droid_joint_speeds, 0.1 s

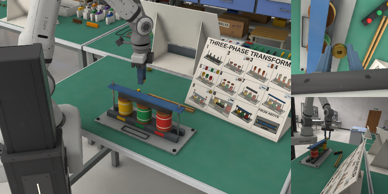R joints 71 13 126 0 41 -135, 187 -379 978, 0 -1 -100, 90 -45 0, 27. Torso joints 505. Base. Camera -971 -178 1620, 84 -16 -52, -18 -98 0

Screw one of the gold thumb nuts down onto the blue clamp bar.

[-0.43, -0.48, 0.44, 0.00, 0.03, -1.03, 0.85, 0.000, 0.000, 0.000, 0.00]
